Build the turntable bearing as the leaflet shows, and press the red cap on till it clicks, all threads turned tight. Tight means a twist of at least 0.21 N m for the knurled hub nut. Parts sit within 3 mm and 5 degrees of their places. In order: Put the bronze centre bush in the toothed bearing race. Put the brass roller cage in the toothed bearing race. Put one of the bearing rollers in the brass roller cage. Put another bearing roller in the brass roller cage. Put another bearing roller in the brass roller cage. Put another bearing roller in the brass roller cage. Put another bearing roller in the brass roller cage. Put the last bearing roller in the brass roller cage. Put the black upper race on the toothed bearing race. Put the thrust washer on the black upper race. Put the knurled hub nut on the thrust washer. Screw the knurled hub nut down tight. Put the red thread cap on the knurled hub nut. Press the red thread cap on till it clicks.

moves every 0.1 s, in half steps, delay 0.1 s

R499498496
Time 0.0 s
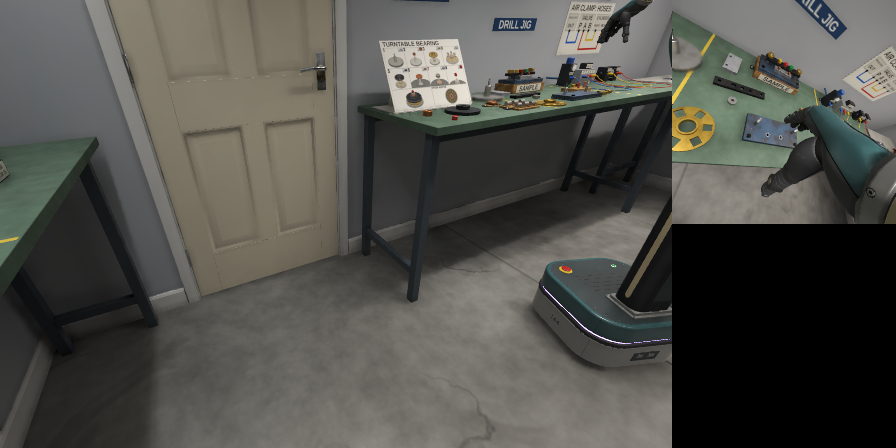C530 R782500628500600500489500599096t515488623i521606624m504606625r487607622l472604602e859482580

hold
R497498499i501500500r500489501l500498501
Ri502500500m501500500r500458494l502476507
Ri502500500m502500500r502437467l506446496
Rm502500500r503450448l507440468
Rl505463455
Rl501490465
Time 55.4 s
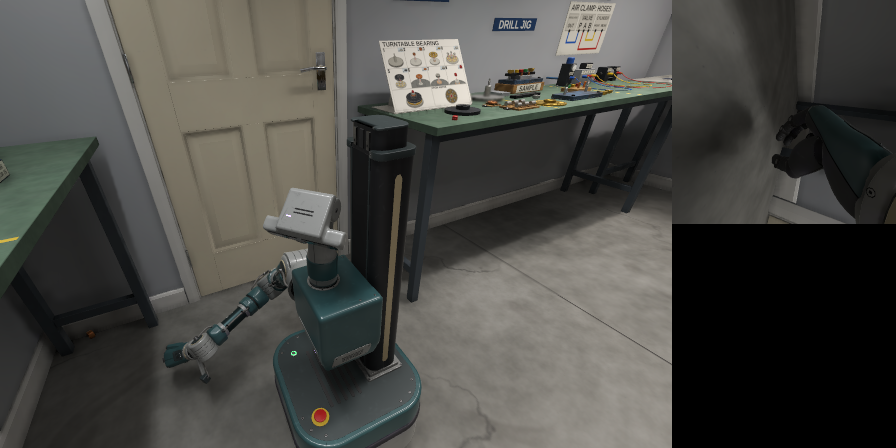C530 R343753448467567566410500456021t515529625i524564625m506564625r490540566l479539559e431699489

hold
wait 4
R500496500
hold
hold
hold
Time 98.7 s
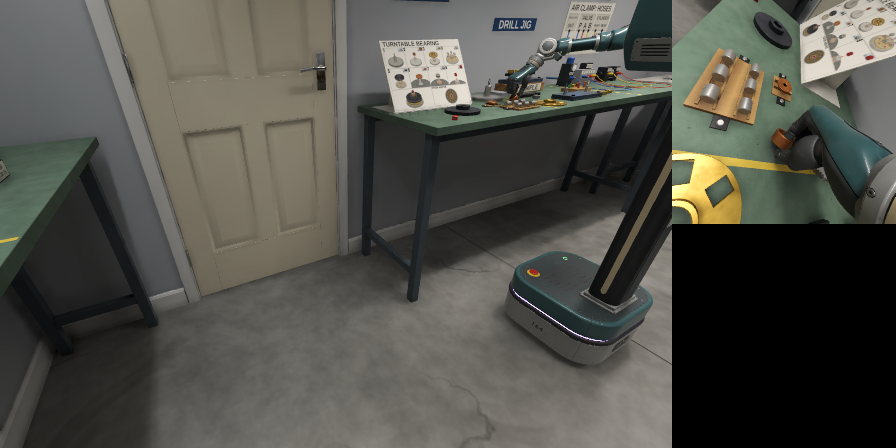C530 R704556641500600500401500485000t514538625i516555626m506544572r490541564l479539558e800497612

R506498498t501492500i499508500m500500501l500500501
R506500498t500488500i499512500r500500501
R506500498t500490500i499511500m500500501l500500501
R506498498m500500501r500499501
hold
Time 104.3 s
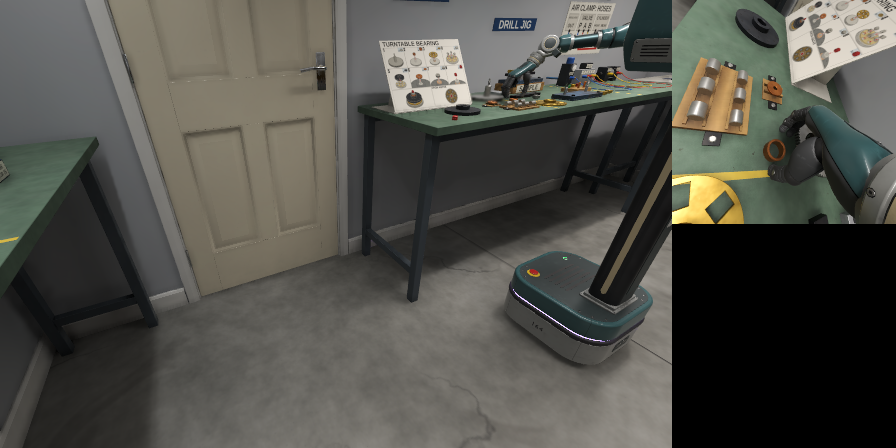C530 R702553641500600500400500497056t515512625i524582625m506582625r490540566l478539560e800495612

R499510496
R499510496
R499512498
R499512498
R499510498
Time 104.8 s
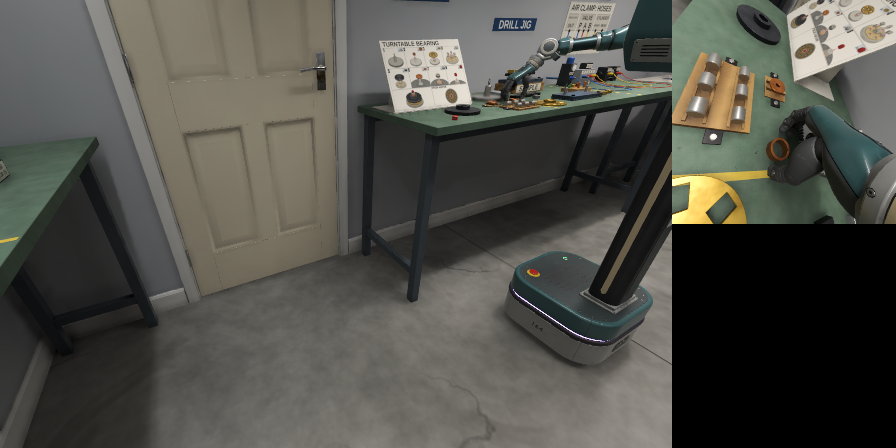C530 R702556641500600500400500497056t515511625i524582625m506582625r490540566l478539560e800496612

R499510496
R499510496
R499512498
R499498498
Rt500501500
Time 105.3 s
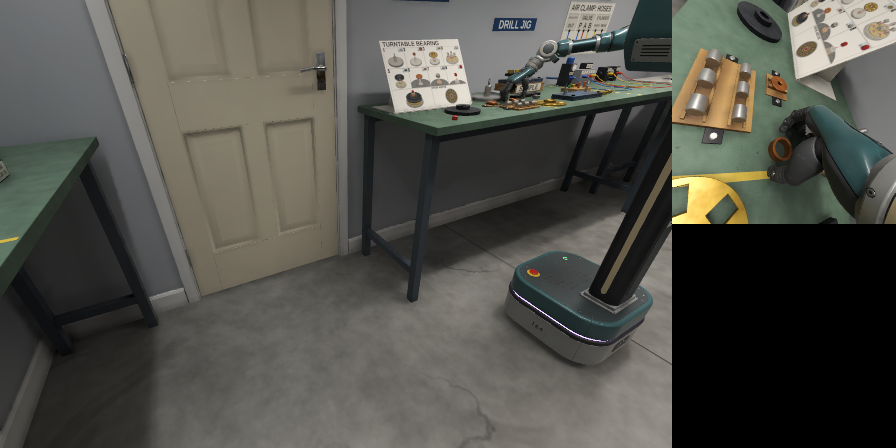C530 R701558640500600500400500497057t515510625i524582625m506582625r490540566l478539560e800497612

hold
hold
hold
hold
R500496496502500499500
R500492496t500502500i500497500m500497500
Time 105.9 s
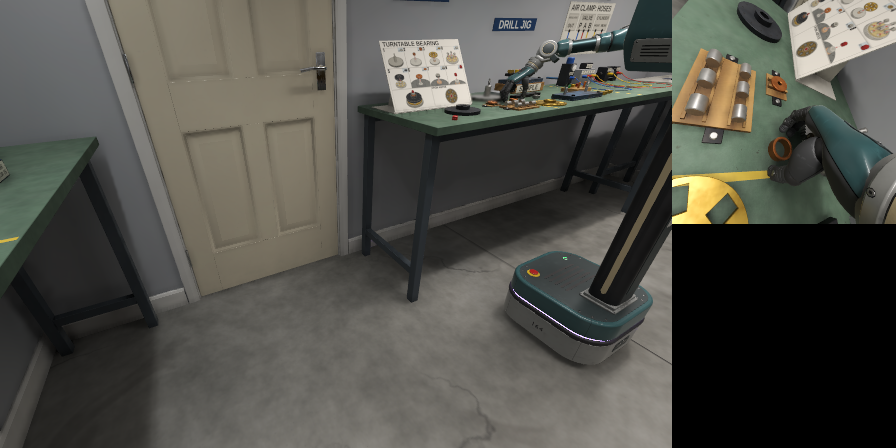C530 R701558641500600500400500497056t515511625i524582625m506582625r490540566l478539560e800497612

R501492497t500508500i500491500m500492500
Rt500512500i500488500m500488500
Rt500511500i500488500m500488500
Rt500511500i500493500m500490500
Rt500500499i500499500m500495500
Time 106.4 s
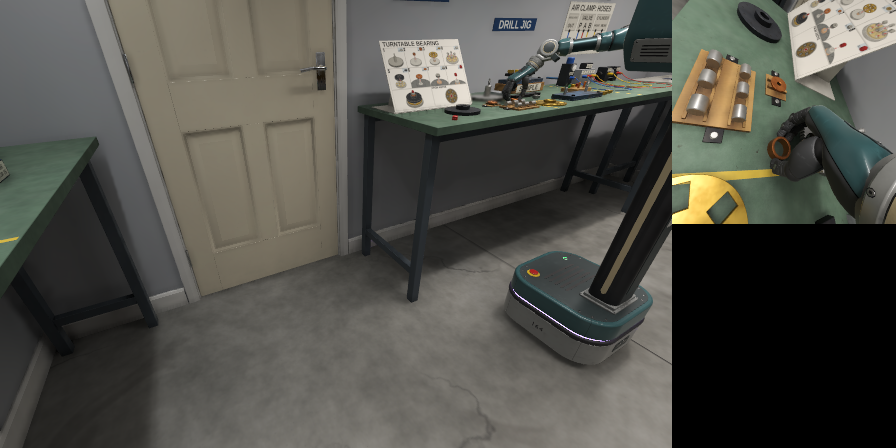C530 R702557641500600501400500497033t515522625i524570625m506570625r490540566l478539560e800497612

Rt501506498i499498499m500498499r500500499
R499500496t501514496i499494498m500495497r500500497l501500497
Rt501515497
Rr500500497
Ri499493499m500494498r500500497l501500498
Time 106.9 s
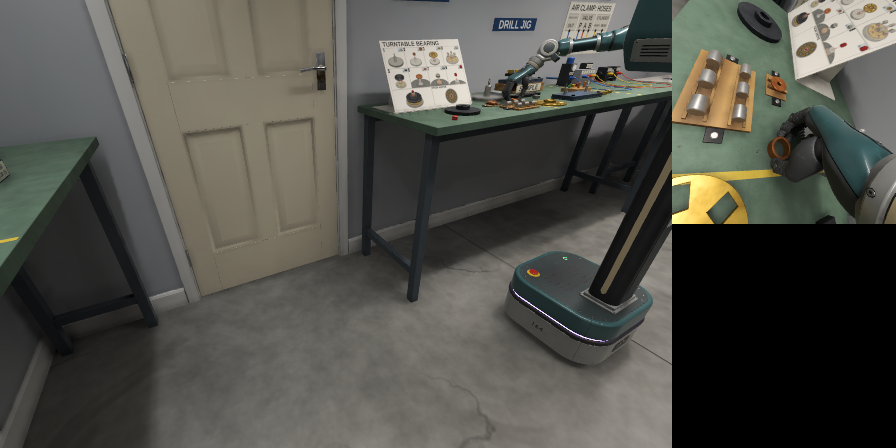C530 R702557640500600500400500497031t515523624i524569625m507569625r490540563l479539557e800497612

Rr500500497l501500498
Rt501514497r500500497l500500498
R499496498m499493498r500500497l500500498
R499476498t501515497l500500498
R496454501500502500500i499492498r500501498l500501498
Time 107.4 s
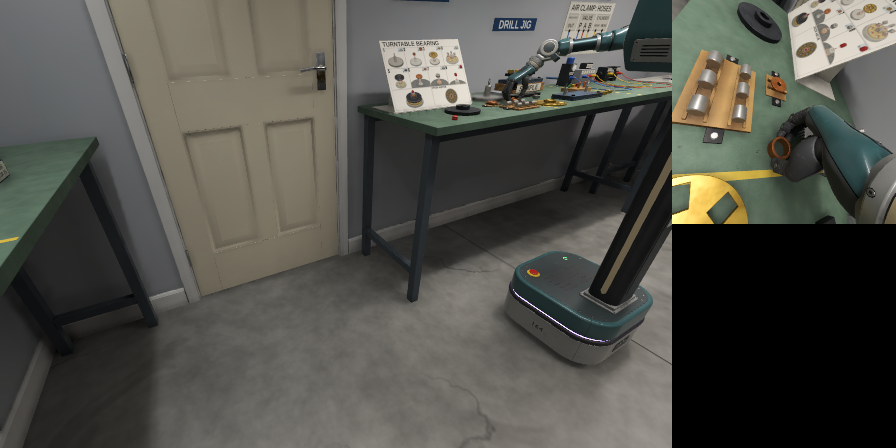C530 R702557640500600500400500497030t515523624i524569625m506569625r490540559l479539554e800497612

R484432515500510500500t501516496
R473422530500520500500t501517496i499491498m500492498r500501498l500501499
R461426543500530500500t501519495i499490497m500491497r499501499l500501499
R457436550500536500500e459466516
R453448552500538500500i499490498r500501499l500501499e451464517
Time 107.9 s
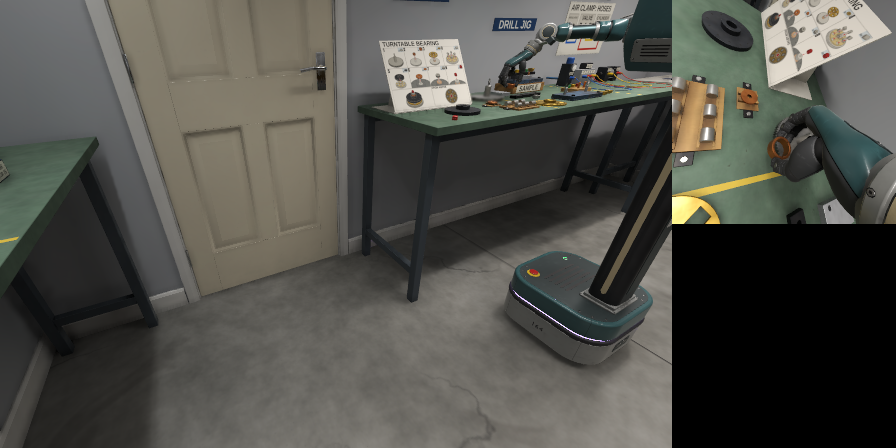C530 R696540648500600500401500513030t515524624i524569625m506568625r490541557l478541552e796491614

R454452554502538499500t502519495i499491498r500502499e451472512
R455456551502536499500e443476513
R455458551501536502500e444474510
R460466547500534500500e445482508
R464470541503528501500e449486506
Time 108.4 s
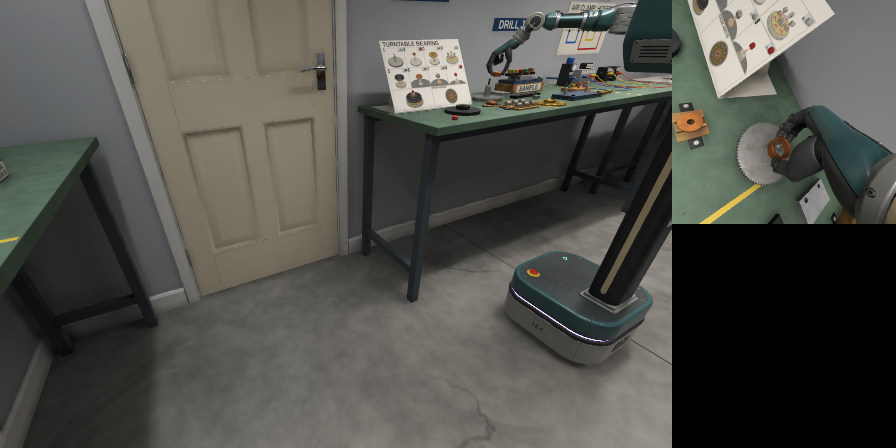C530 R685529662500600499410500544030t515524624i524569625m506568625r490543556l478542551e783483617

R477494524502518499500
R489512511502510499500
R496514501
R497504499
hold
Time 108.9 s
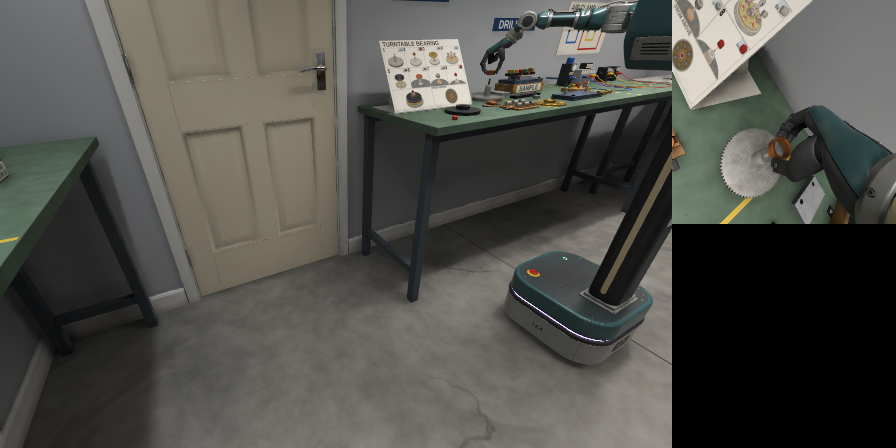C530 R680529667500600500416500554030t515524624i524569625m506568625r490543556l478542551e775482618

hold
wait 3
R503510497
R506522498
R506534498
R501538497
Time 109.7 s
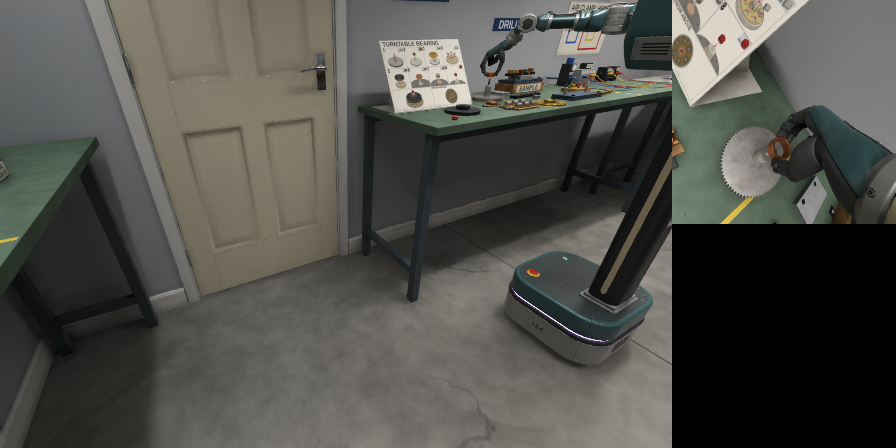C530 R681532667500600500416500554030t515524624i524569625m506568625r490543556l478542551e776483618

R499536496
R499528496
R499514496
hold
hold
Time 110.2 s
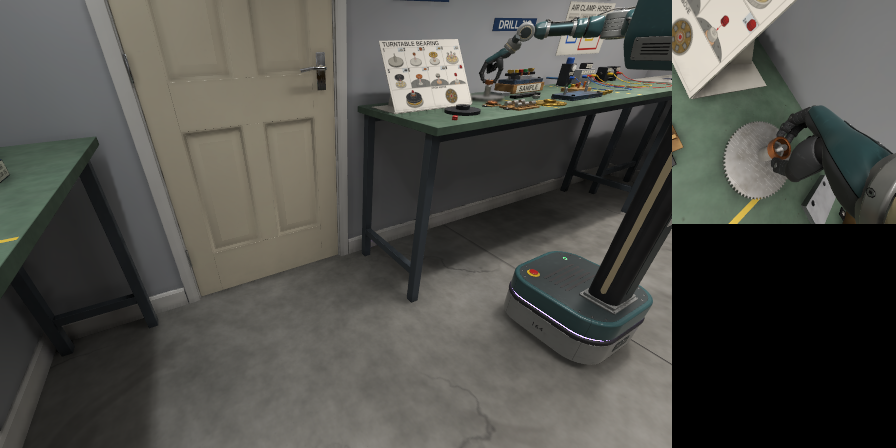C530 R681539667500600500416500554030t515524624i524569625m506568625r490543556l478542551e776487618

R499498498
R499504498
R499508498
R499510496
R499510496
R500510496
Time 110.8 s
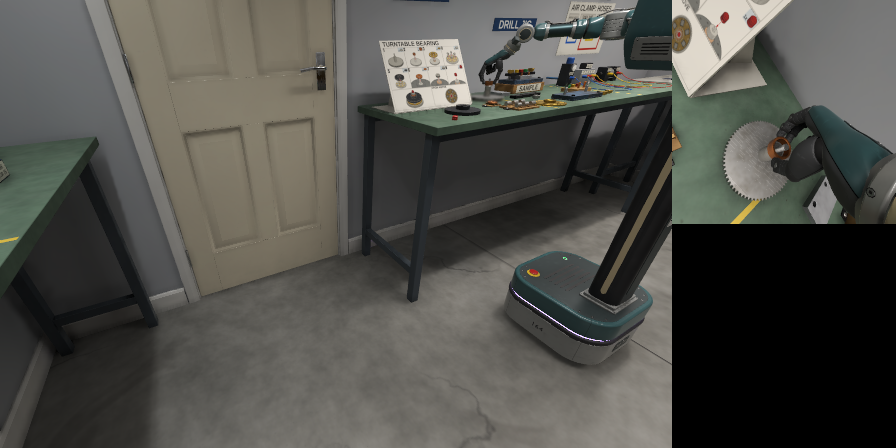C530 R681541667500600500416500554030t515524624i524569625m506568625r490543556l478542551e776488618

R501510497
R499510498
R499512496t503519495i498490497
R499510496
R499510496
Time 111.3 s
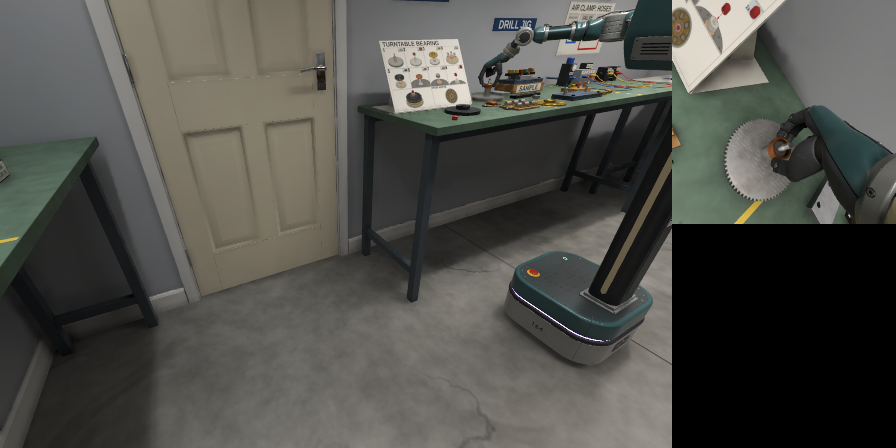C530 R681544667500600500416500554030t515524624i523569625m506568625r490543556l478542551e776489618

R499510496
R499510496
R499510496
R499510496
R499510496
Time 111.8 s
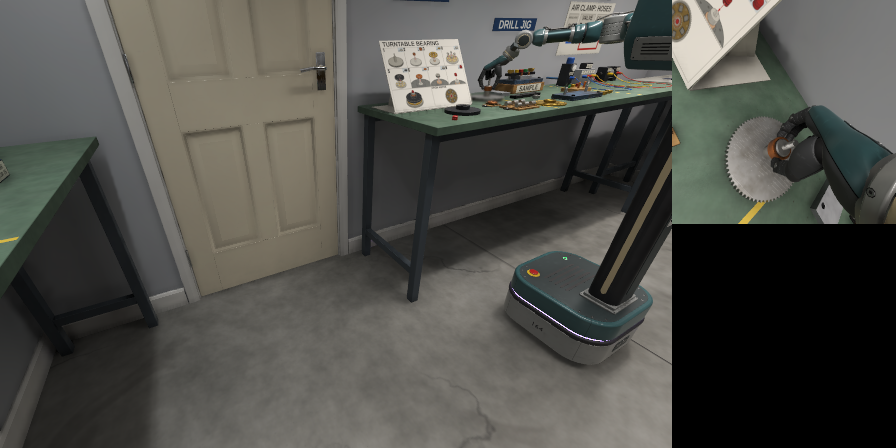C530 R681546667500600500416500554030t515524624i523569625m506568625r490543556l478542551e776491617

R499510496
R499510496
R499510496
R499510496e497502499
R499510496e497502499
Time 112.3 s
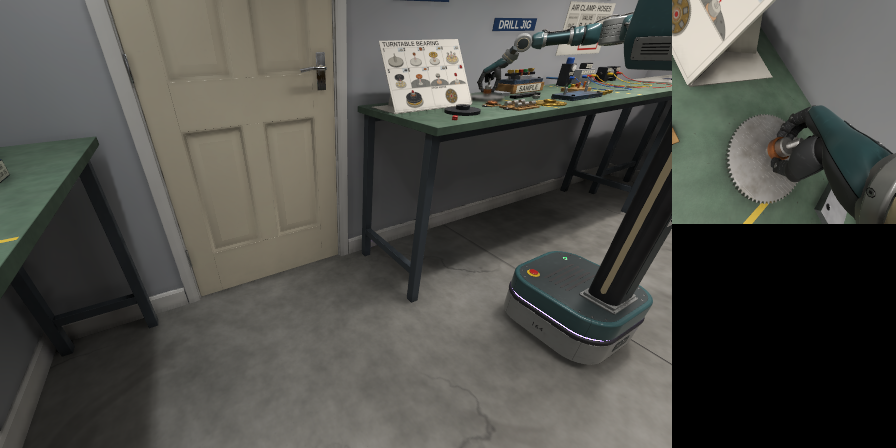C530 R681549668500600500416500554030t515524624i523569625m506568625r490543556l478542551e775492617

R499510496e497504499
R499510496e497506499
R499510496
R499510496
R499510496
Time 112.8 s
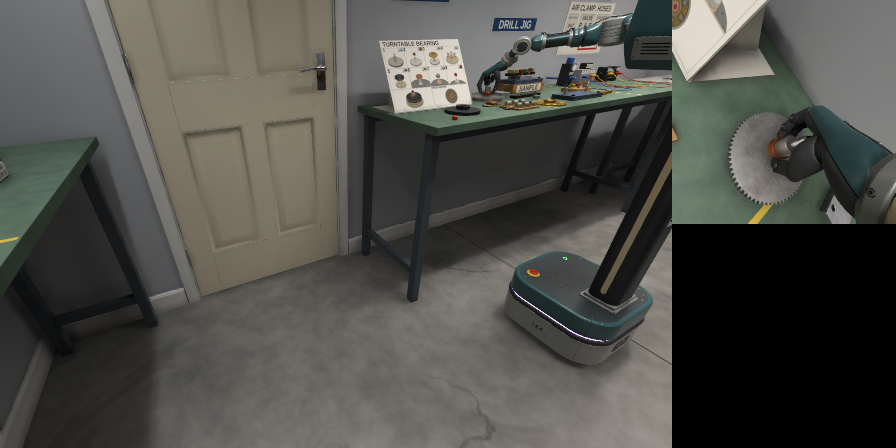C530 R681552667500600500416500554030t515524624i523569625m506568625r490543556l478542551e775493617

R499510496
R499512496
R499498498
R499498496
hold
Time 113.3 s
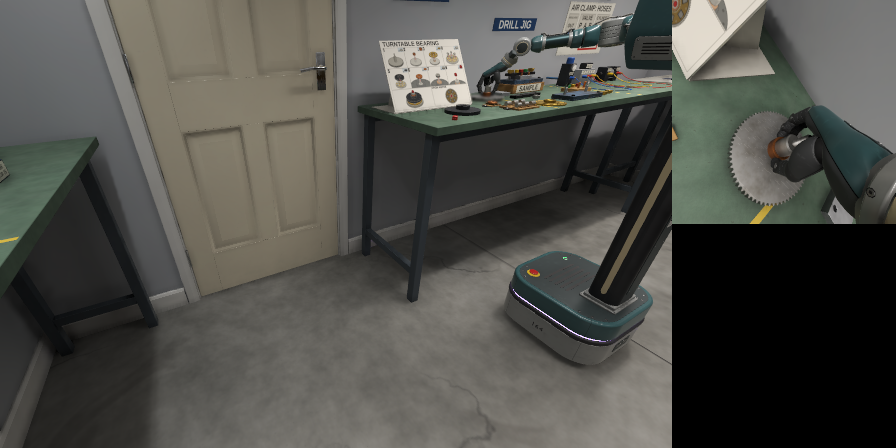C530 R681553668500600500416500554030t515523624i523568625m506568625r490543556l478542551e775493617

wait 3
Rt501518496i499492498m500493498
Rt501508498i500496499m500497499
Rt500499500i500501500m500501500
hold
Rt501499500i500502500m500502500
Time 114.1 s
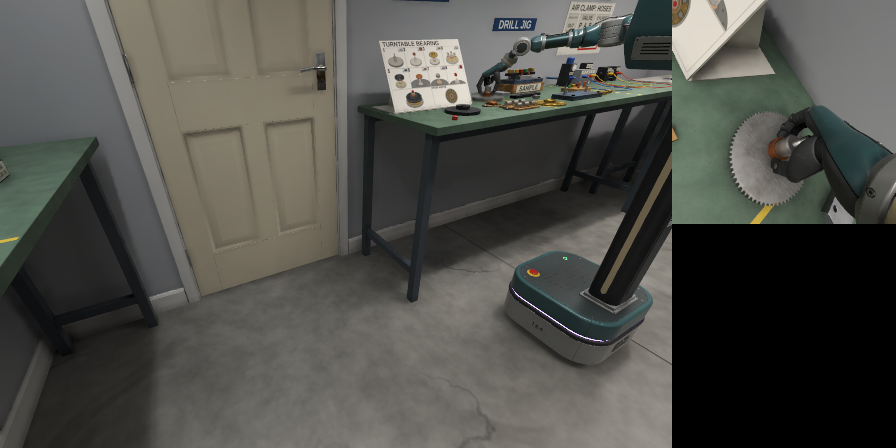C530 R681553667500600500416500554033t514521624i523569625m506569625r490543556l478542551e775493617

Rt501498500i500502500m500502500
Rt501497500i500504500m500504500
Rt500494500i500507500m500508500r500500503l500498504
Rr500499504l500499503
Rt500497500i500504500r500498507l501498506
Rl501500503
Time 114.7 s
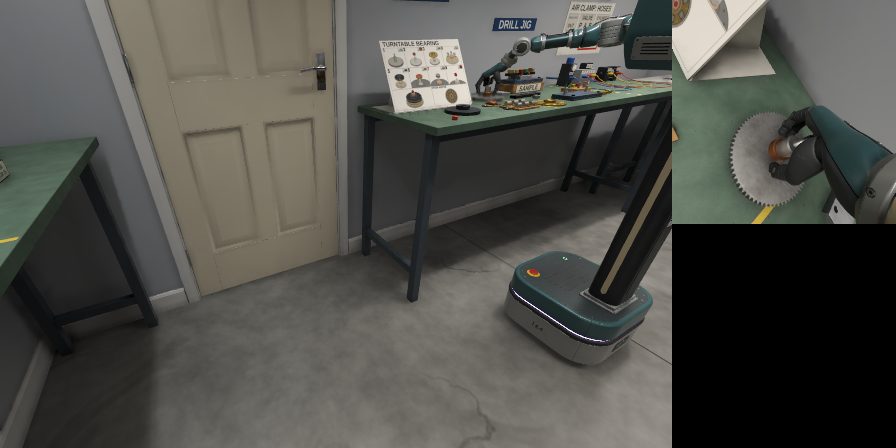C530 R681553667500600500416500554047t515515624i523577625m506578625r490542559l478540554e775493617

R501484497r500500503l500500503
R500466496r500500502l500500502
R499442496i500501500r500500502l500499503
R499432496l500500501
R499432498r500499501l501500501
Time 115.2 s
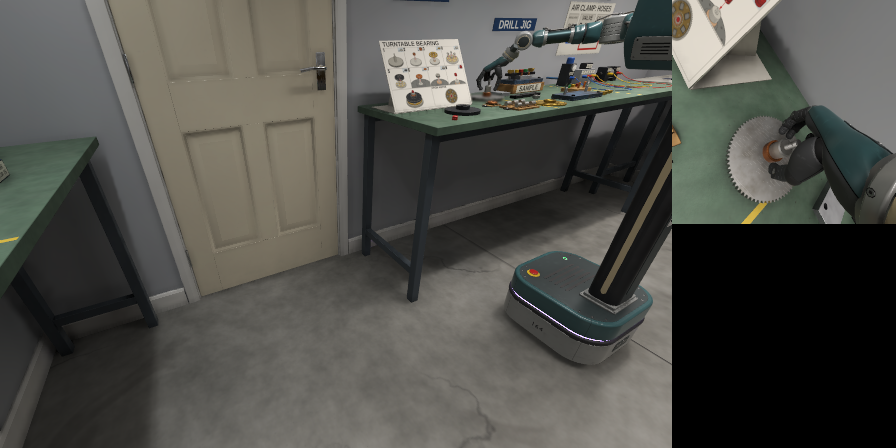C530 R681545667500600500416500554049t515515624i523578625m506578625r490541565l478539559e776491617

R501444497
R499464498
R499484496
hold
hold
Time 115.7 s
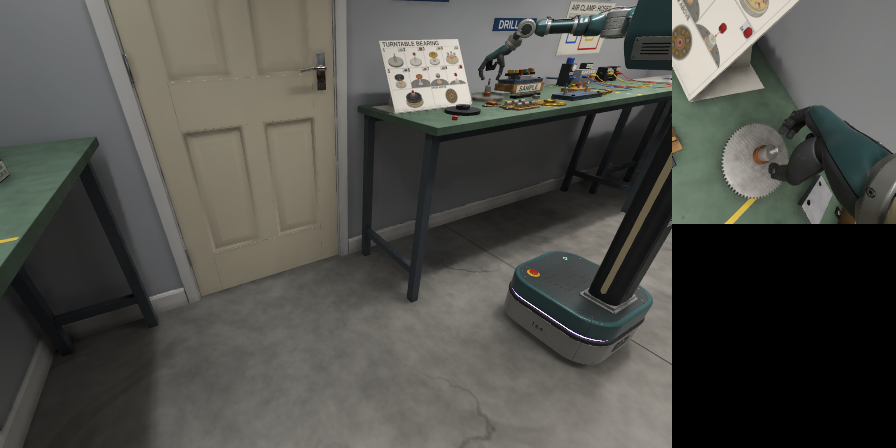C530 R681536667500600500416500554049t515515624i523579625m506578625r490540566l479539560e776486618

Ri500500501
Rt500499500i500503501m500499500
Rt500492501i498510502m499485493
Rt500482501i495519500m499472477
Rt500477499i494522498m500470459
Rt500482498i494516497m502482459
Rm501493478
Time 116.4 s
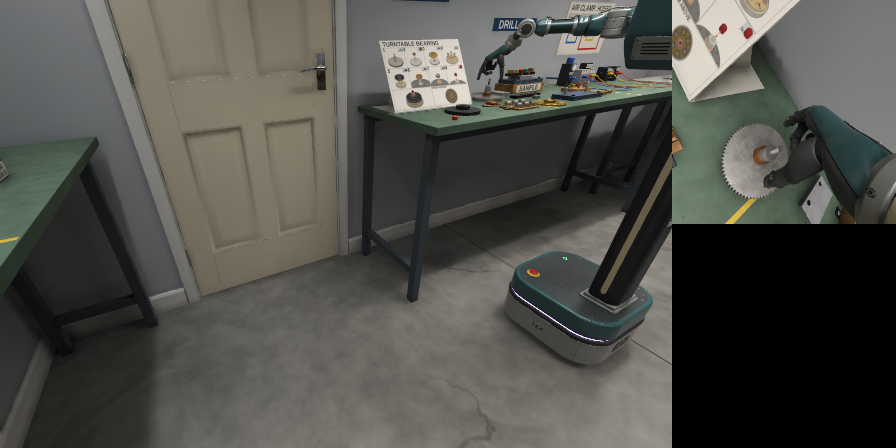C530 R681536667500600500416500554065t515494625i518602625m505546591r490540566l479539560e776486618

Rm500498493
Rm500500497
hold
R507488489498502501500
R516472479e523486498
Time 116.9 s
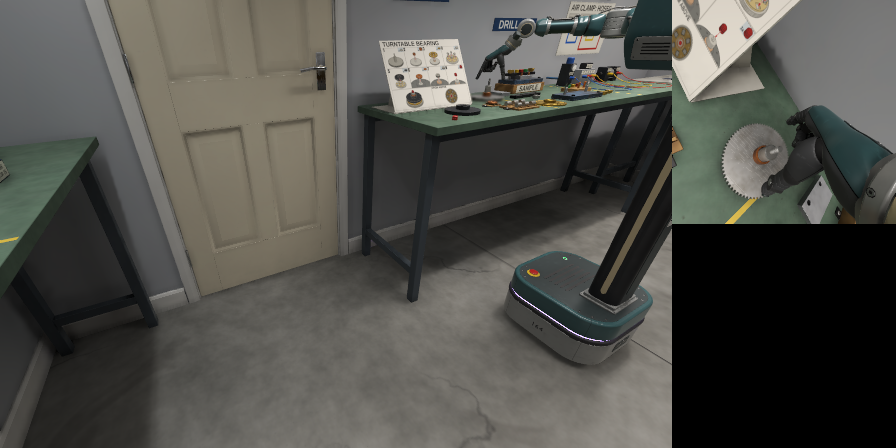C530 R681536667500600500416500554071t515488623i515605624m506544575r490540566l479539560e776486618

R536472459495504504500e554484495
R557490436492508507500t500505501i500499500e581494488
R575514422490510508500t500511501i500494501e600508481
R580518423488512509500t500514500i500489501
R584530423485512510500t500512497i500490500
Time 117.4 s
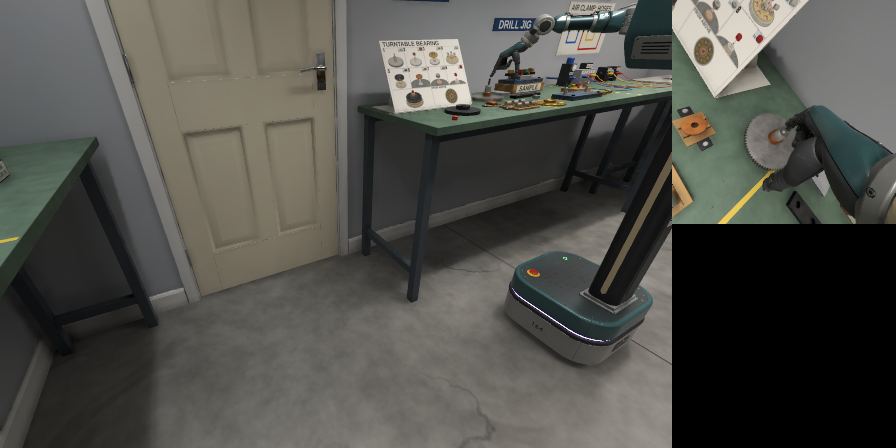C530 R694534654495600495419499559060t515496624i515598626m506544575r490540566l479539560e792484615

R585526425485514510500t500511491
R588532428483514511500t500505493i500492490
R587532431483514513500t500502495i500494491e600504441
R590536434484516515500t500503494i500496492
R591538436484516515500t500503498i500499499
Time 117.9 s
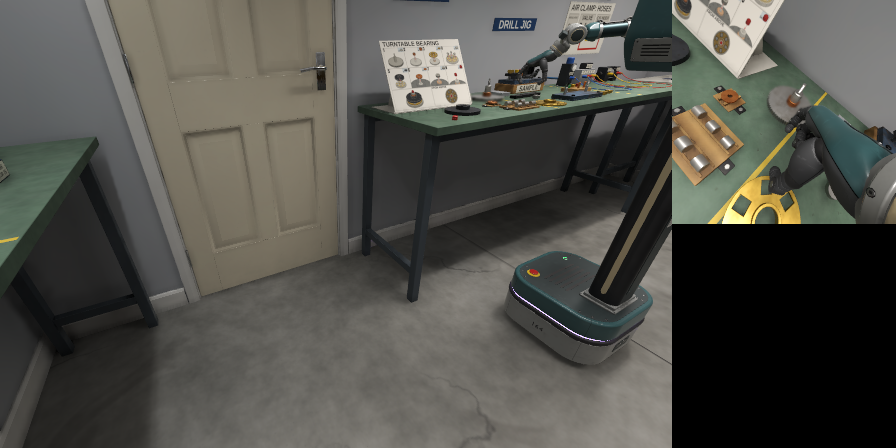C530 R716541635483597483428500569040t515509616i515584617m506544575r490540566l479539560e818488603

R588540450483518517500t500507497i500495500m500500499r500500499l500500499
R577540467483518517500t500501499i500499498r500500501l500499500
R554542484488514513500t500505498i500496499m500500499r500500499l500500499
R528540494492506507500t501508498i501492499m500500497r500500497l500500498
R508528499t500512497i501488498m500500497l501500497
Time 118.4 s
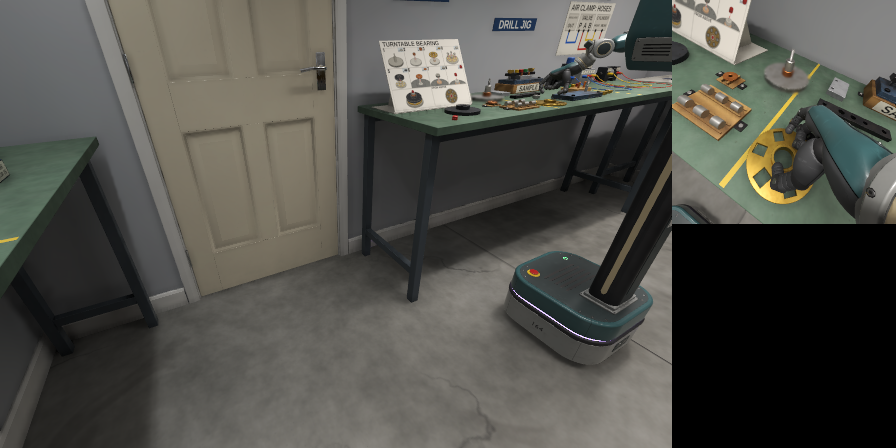C530 R734551626467591474438500579031t515515612i515580615m506544574r490540565l479539559e837487586

R502512499t500508498i501492498m500500497r500500497l501500497
R499502496t499490501i499510499m500499500r500500499l501500500
Ri499512499m500500504r500500502l500500503
Ri499509499m500500504
Rr500500502
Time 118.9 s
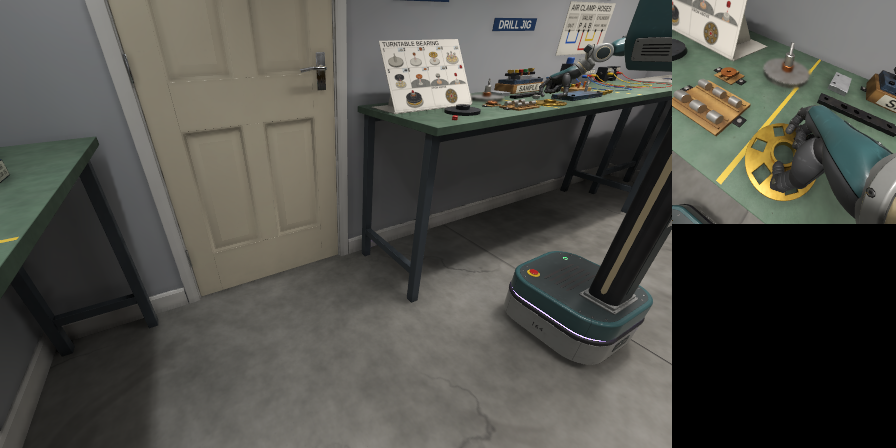C530 R735554626467590473438500579033t515514611i515581613m506543573r490540564l479539558e838488585

Rt500499500r500500502
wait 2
R499500498
R502504499
R502508499502502499500
R502510499
R501508497
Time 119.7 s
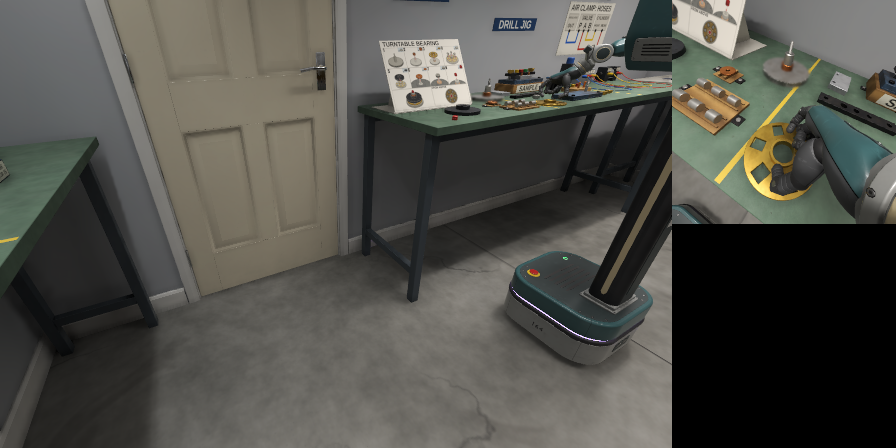C530 R735555627467591474438500579036t515512612i515582613m506543574r490540566l479539559e838488585

R501510497
R499510498
R499510496
R499510496
R499510496
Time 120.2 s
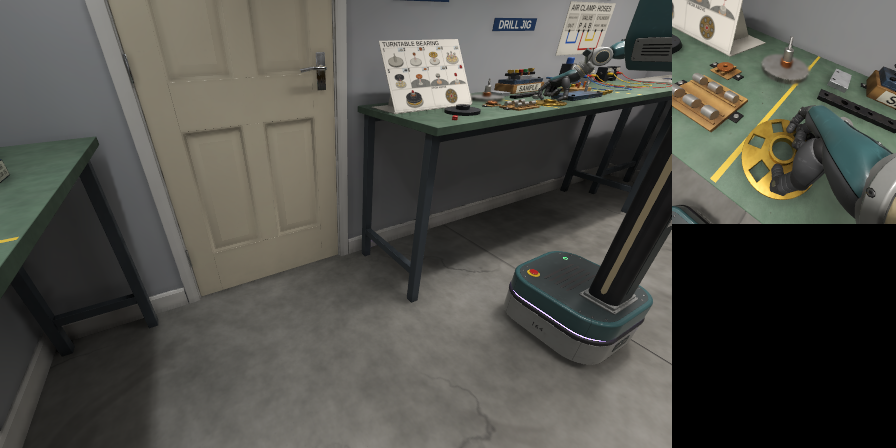C530 R735558627467591474439500579036t515512612i515582613m506543574r490540566l479539559e837488586

R499510498
R499510498
R499498496
hold
hold
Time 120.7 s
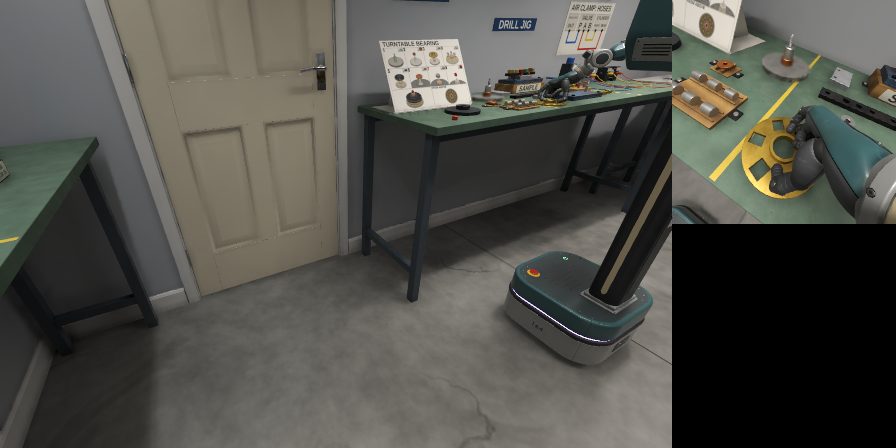C530 R735559627467591474439500579036t516512611i515582613m506543574r490540566l479539559e837489586

hold
hold
hold
R499508498
R499514498t500503496i500497496
R499514498500500500500t501505495i501495495
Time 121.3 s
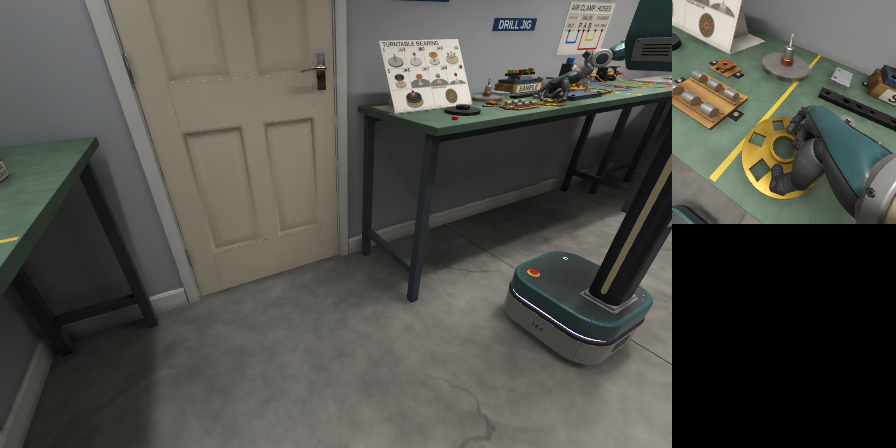C530 R735559627466591475439500579036t516512611i516582612m506543574r490540566l479539559e837489586

Rt500505496
Rt500505499i501496499
Rt499500500i500495500
Rt499504500i500496499m500500499
Rt500513497i502489496m500500497r500501498l500500498
Rt501521495i503483493r500500497
Rt501521494i503481492m500500497l501500497
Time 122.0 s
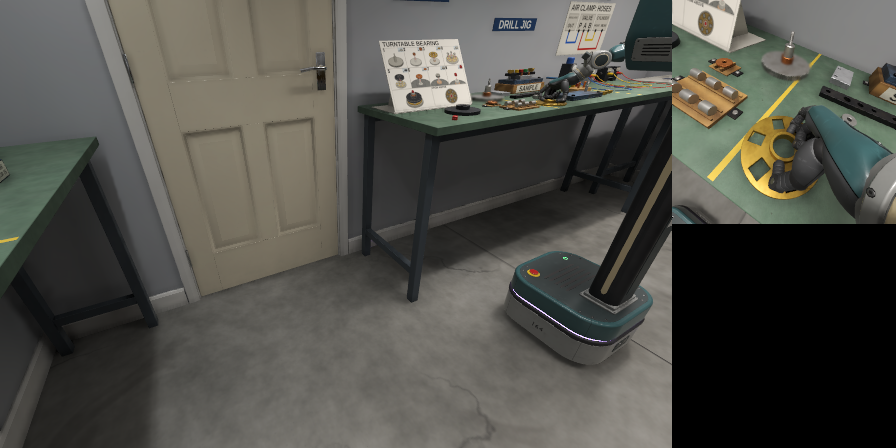C530 R735560627467591474439500579027t517517607i516575608m506544573r490540565l479539559e837489586

Rt501522494i503480492m500500497r500500497
Rm500500497r500500497l501501497
Rt501521493m500500497r500500497
Rm500500497r500500497l500500498
R497500497m500500497r500500497l500500498
